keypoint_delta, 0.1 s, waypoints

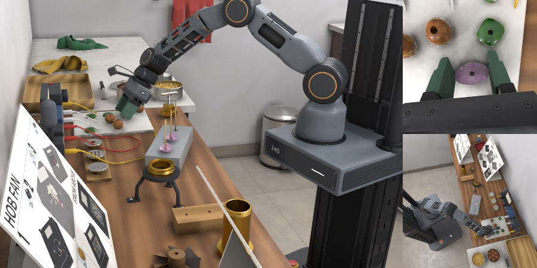R -234 544 1485, -50 83 -23, -42 0 91, 47. Base. Camera 576, 1 38 92, 100 -3 0

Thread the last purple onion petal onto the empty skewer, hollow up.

R505472496498500504502500495 B500500500
